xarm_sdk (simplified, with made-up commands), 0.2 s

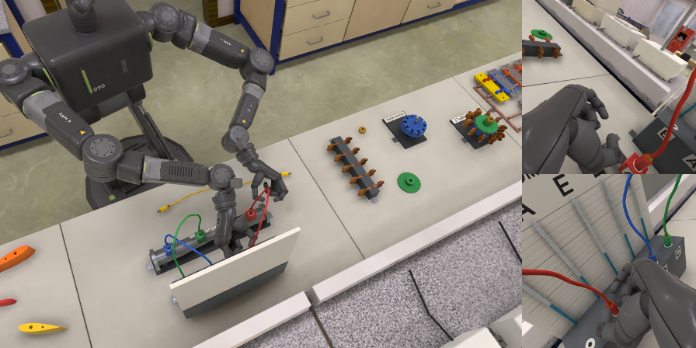R 761 35 127, 84 26 -48, 29 -96 -2, 13, tips 17 27 107, 17 67 108, 6 43 74, -10 40 66, -22 39 60. L 662 188 88, 71 -52 -47, -60 -80 0, 13, tips 18 -27 106, 17 -67 107, 6 -43 74, -10 -40 66, -21 -39 59. Base. Camera 1006 -205 1120, -36 36 -86, 62 78 7
right.set_servo_cartesian([761.3, 34.7, 127.4, -177.5, -61.4, 14.5])
right.set_gripper_position(116)
right.move_thumb(17.0, 26.8, 106.8)
right.move_index(17.3, 66.8, 107.7)
right.move_middle(6.4, 43.2, 73.9)
right.move_ring(-9.6, 40.2, 66.0)
right.move_little(-21.7, 38.7, 60.1)
left.set_servo_cartesian([662.0, 187.8, 87.7, -179.7, -61.8, -36.8])
left.set_gripper_position(116)
left.move_thumb(17.6, -27.0, 106.5)
left.move_index(17.5, -66.7, 107.4)
left.move_middle(6.4, -43.5, 74.2)
left.move_ring(-9.7, -39.9, 65.9)
left.move_little(-21.1, -39.5, 59.1)
base.move(0.0, 0.0, 0.0)

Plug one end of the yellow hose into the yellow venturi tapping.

right.set_servo_cartesian([747.7, 36.0, 136.6, -177.0, -61.5, 7.0])
right.set_gripper_position(121)
right.move_thumb(17.7, 26.2, 107.2)
right.move_index(17.8, 66.4, 107.7)
right.move_middle(5.7, 43.3, 74.5)
right.move_ring(-10.0, 39.5, 66.1)
right.move_little(-21.6, 38.6, 60.1)
left.set_servo_cartesian([662.0, 187.8, 87.6, -179.8, -61.8, -36.8])
left.move_thumb(17.6, -27.7, 107.1)
left.move_index(17.5, -66.6, 107.4)
left.move_middle(6.4, -43.7, 74.8)
left.move_ring(-9.8, -39.7, 65.2)
left.move_little(-21.3, -39.5, 58.5)
base.move(0.0, 0.1, 0.0)
